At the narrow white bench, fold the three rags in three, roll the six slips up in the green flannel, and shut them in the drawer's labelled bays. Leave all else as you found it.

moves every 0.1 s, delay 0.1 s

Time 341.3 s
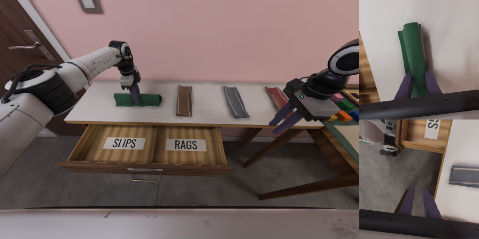C552 R592596314500600500502500600025e634533252 L442618375500600500502500600030e427543302 E500552

L500500500500500500492
hold
hold
hold
hold
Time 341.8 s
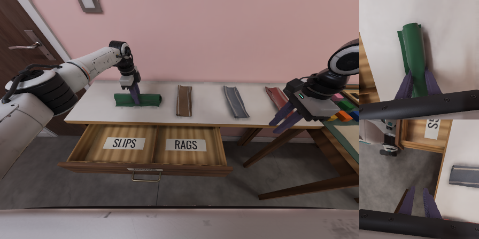C552 R592596314500600500502500600025e634533252 L442618375500600500502500600029e427543302 E500552

hold
hold
hold
hold
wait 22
L500495499500500500490
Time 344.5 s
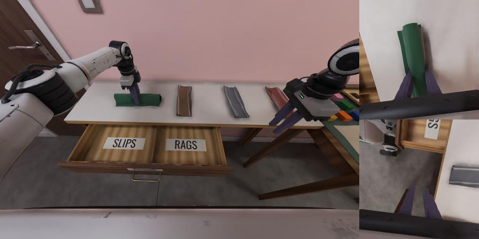C552 R592596314500600500502500600025e634533252 L442618375500600500502500600029e427543302 E500552

L500490498
L498490495
L497494491
L496496489
L497496489
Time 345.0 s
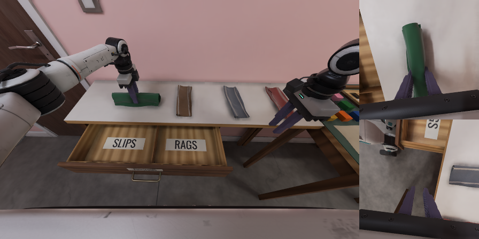C552 R592596314500600500502500600025e634533252 L441614373500600501502499600029e420542301 E500552

L497495490
L496496490
L496497489
L496498489501500499500
L495498489
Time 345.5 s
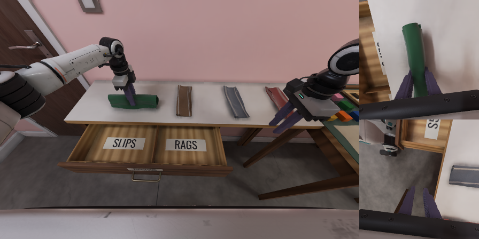C552 R592596314500600500502500600025e634533252 L439612366500600501502499600029e408541297 E500552

L495498488501500500500
L496499488501501500500
L495499489501501500500
L495498489501500500500
L495498488502500500500
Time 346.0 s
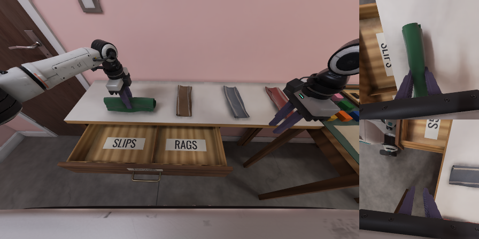C552 R592596314500600500502500600025e634533252 L437612361500600504503496600029e401541293 E500552

L495498488
L496499489
L498499494500500500500
hold
hold
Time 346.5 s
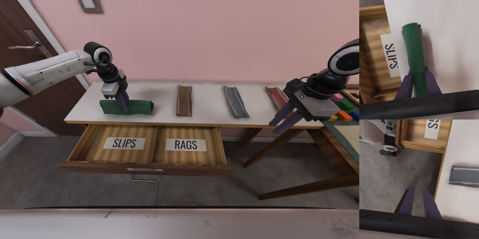C552 R592596314500600500502500600025e634533252 L435611356500600507503493600029e394541288 E500552

hold
hold
hold
hold
hold
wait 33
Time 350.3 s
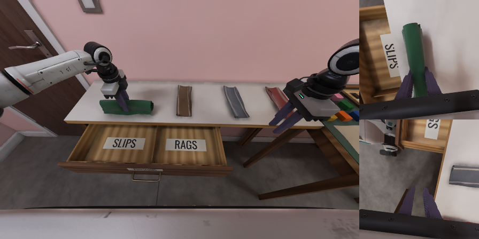C552 R592596314500600500502500600025e634533252 L435611356500600507503493600029e394541288 E500552

hold
hold
hold
hold
hold
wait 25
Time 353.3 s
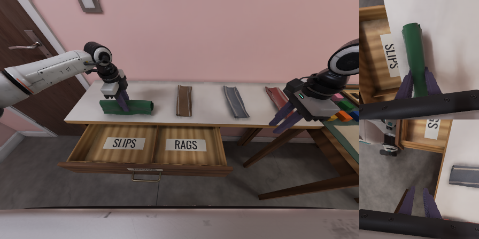C552 R592596314500600500502500600025e634533252 L435611356500600507503493600029e394541288 E500552

hold
hold
hold
hold
hold
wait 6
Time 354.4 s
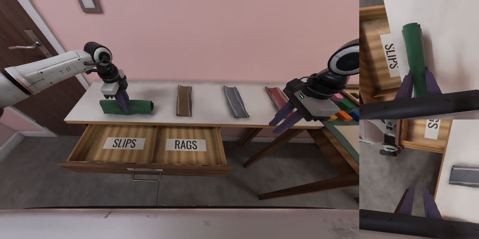C552 R592596314500600500502500600025e634533252 L435611356500600507503493600029e394541288 E500552

hold
hold
hold
hold
hold
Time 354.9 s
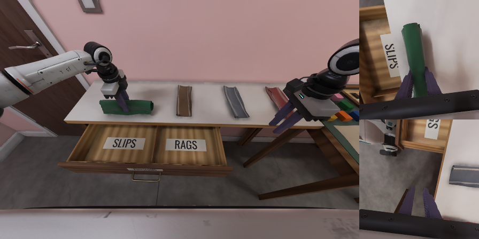C552 R592596314500600500502500600025e634533252 L435611356500600507503493600029e394541288 E500552

hold
hold
hold
hold
hold
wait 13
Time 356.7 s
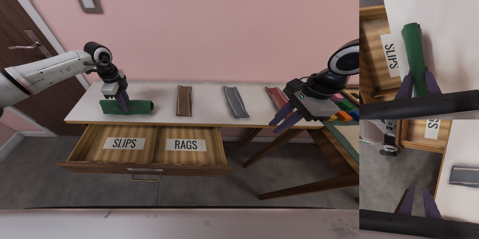C552 R592596314500600500502500600025e634533252 L435611356500600507503493600029e394541288 E500552

hold
hold
hold
hold
hold
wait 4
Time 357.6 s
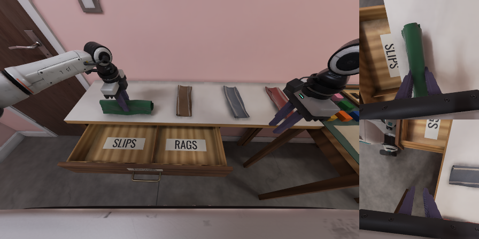C552 R592596314500600500502500600025e634533252 L435611356500600507503493600029e394541288 E500552

hold
hold
L497499492501500500500
L494498484502500500500
L492497481502500499500
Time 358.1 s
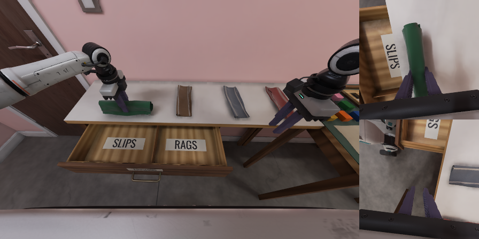C552 R592596314500600500502500600025e634533252 L433611353500600509503491600029e390541285 E500552

L493497481501500499500
L493497481501500500500
L493497482502500500500
L493497482502500500500
L493498482501500500500
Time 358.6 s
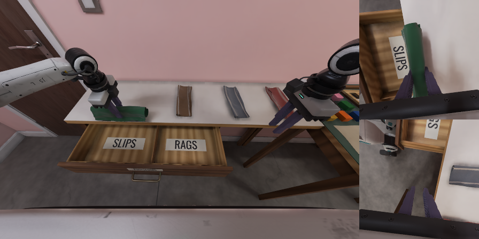C552 R592596314500600500502500600025e634533252 L429609342500599513503487599029e381541276 E500552

L494500481502500500500
L494503481502500500500
L494504480502500500500
L494504481502500500500
L494504481502500500500
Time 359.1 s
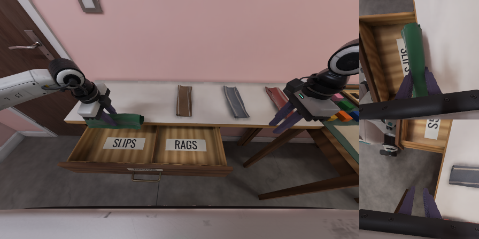C552 R592596314500600500502500600025e634533252 L426611332500598518503482598029e374541266 E500552

L494506483503500500500
L496512489505500500500
L498519496507500500500
L499523499507500499500
L499522500507500499500e496504490
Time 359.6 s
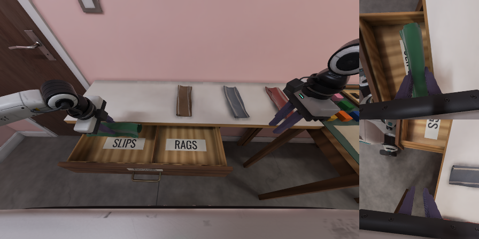C552 R592596314500600500502500600025e634533252 L424617327501596527503473596029e370542258 E500552

L499521500508500500500e497503492
L499521502509500500500
L501520505508500499500
L500518508507500499500
L500517510508500500500
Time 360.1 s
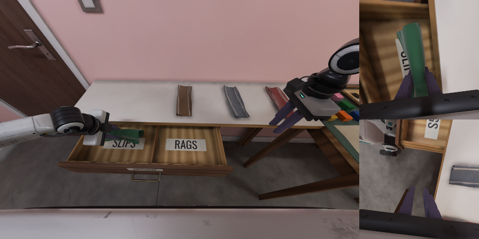C552 R592596314500600500502500600025e634533252 L424630329502591541502459591029e369545254 E500552

L500518511508500500500
L500518511509500500500
L500517511508500500500
L501516511505500500500
L501514510
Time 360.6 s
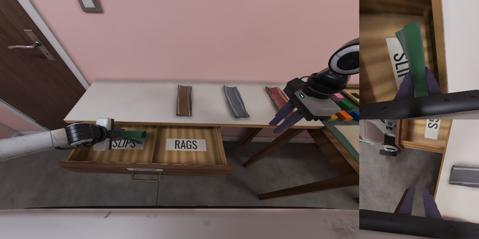C552 R592596314500600500502500600025e634533252 L424639334501585552502448585029e370550255 E500552

L500508506
hold
hold
hold
hold
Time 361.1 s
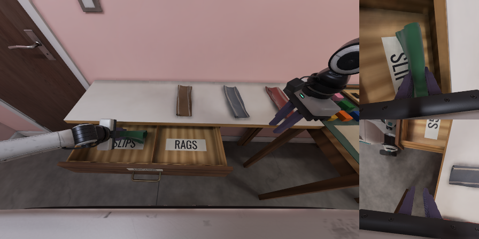C552 R592596314500600500502500600025e634533252 L424642336501585553502447585029e371552257 E500552

hold
hold
L500499500501500500500
hold
hold
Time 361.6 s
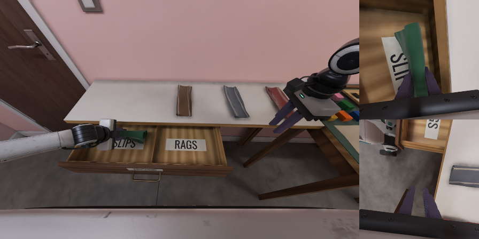C552 R592596314500600500502500600025e634533252 L424642336501585553502447585029e371552257 E500552

hold
hold
hold
hold
hold
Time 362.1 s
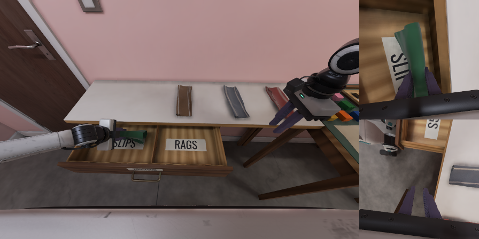C552 R592596314500600500502500600025e634533252 L424642336501585553502447585029e371552257 E500552

hold
hold
hold
hold
hold
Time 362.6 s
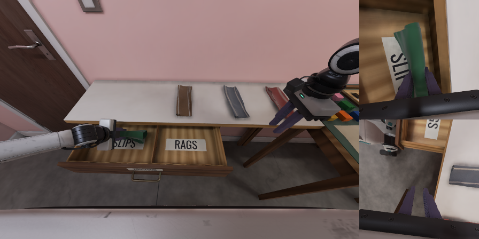C552 R592596314500600500502500600025e634533252 L424642336501585553502447585029e371552257 E500552

hold
hold
hold
hold
hold
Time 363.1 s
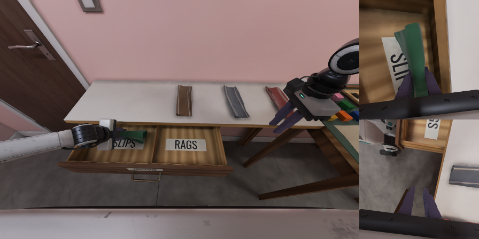C552 R592596314500600500502500600025e634533252 L424642336501585553502447585029e371552257 E500552

hold
hold
hold
hold
hold
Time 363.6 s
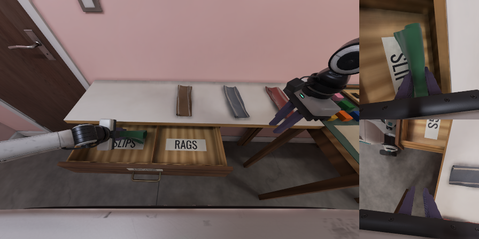C552 R592596314500600500502500600025e634533252 L424642336501585553502447585029e371552257 E500552

hold
hold
hold
hold
hold
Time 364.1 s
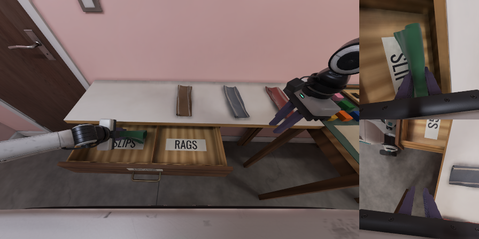C552 R592596314500600500502500600025e634533252 L424642336501585553502447585029e371552257 E500552

hold
hold
hold
hold
hold
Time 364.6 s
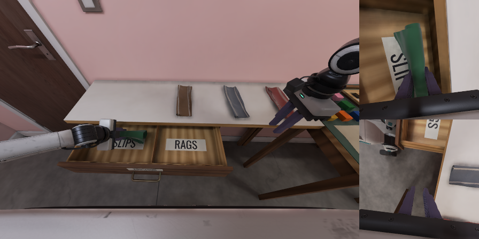C552 R592596314500600500502500600025e634533252 L424642336501585553502447585029e371552257 E500552

hold
hold
hold
hold
hold
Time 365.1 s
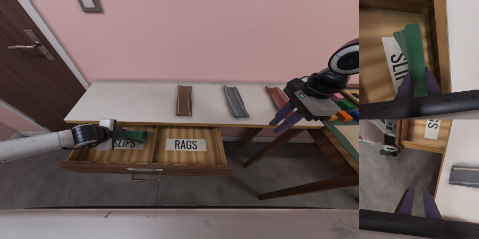C552 R592596314500600500502500600025e634533252 L424642336501585553502447585029e371552257 E500552

hold
hold
hold
hold
hold
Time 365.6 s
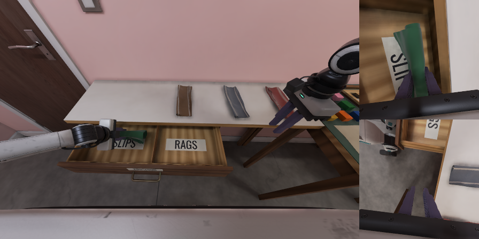C552 R592596314500600500502500600025e634533252 L424642336501585553502447585029e371552257 E500552

hold
hold
hold
hold
hold
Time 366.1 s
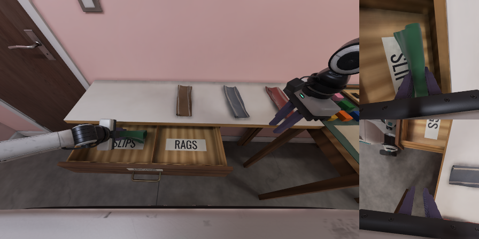C552 R592596314500600500502500600025e634533252 L424642336501585553502447585029e371552257 E500552

hold
hold
hold
hold
hold
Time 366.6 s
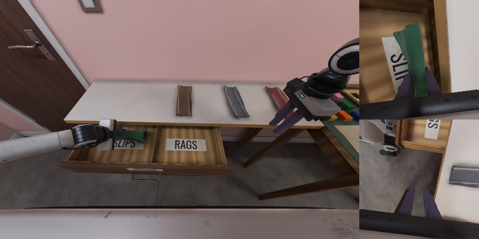C552 R592596314500600500502500600025e634533252 L424642336501585553502447585029e371552257 E500552

hold
hold
hold
hold
hold
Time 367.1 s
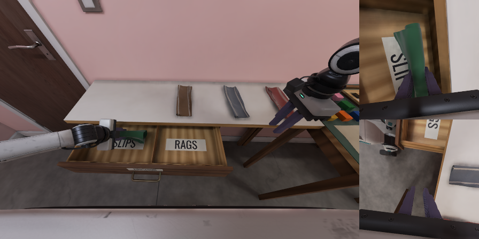C552 R592596314500600500502500600025e634533252 L424642336501585553502447585029e371552257 E500552

hold
hold
hold
hold
hold
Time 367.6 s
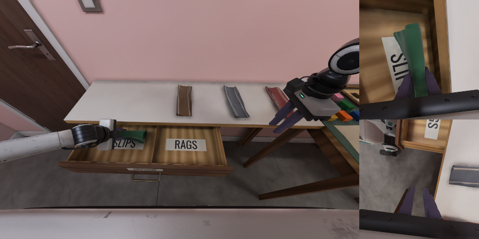C552 R592596314500600500502500600025e634533252 L424642336501585553502447585029e371552257 E500552

hold
hold
L500500500
hold
hold
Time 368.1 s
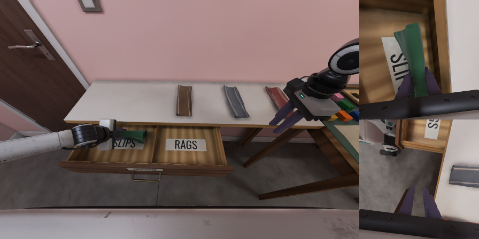C552 R592596314500600500502500600025e634533252 L424642336501585553502447585029e371552257 E500552

hold
hold
hold
hold
L500501496499500500500
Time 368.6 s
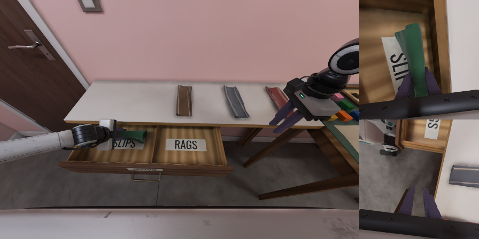C552 R592596314500600500502500600025e634533252 L424642336501585553502447585029e371552257 E500552

L500503493
L500504491499500500500
L499505491499500500500
L499504490498500500500
L500504489497500500500
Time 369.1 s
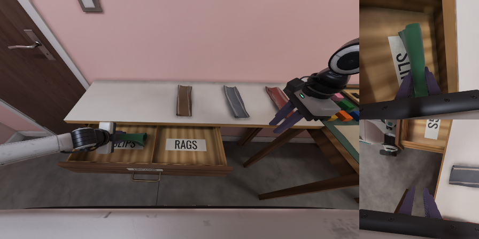C552 R592596314500600500502500600025e634533252 L424644331502586551502449586029e370552255 E500552

L500504489497500500500
L500504489497500500500
L499504489494500500500
L499504490492500500500
L500504491491500501500
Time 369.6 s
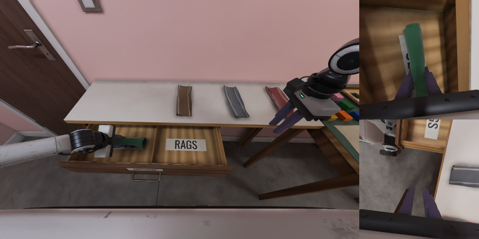C552 R592596314500600500502500600025e634533252 L424647325502591542502458591029e370552255 E500552

L500503490491500501500e503497508
L500503489490500500500e503495509
L500503489488500500500
L500503488487500500500
L500503488487500500500
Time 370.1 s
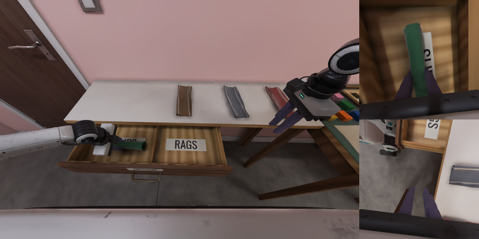C552 R592596314500600500502500600025e634533252 L424648320501597522503478597029e372550260 E500552

L500505488488500500500
L499506488488500500500
L499507488488500500500
L500507489490500500500
L499506492493500500500
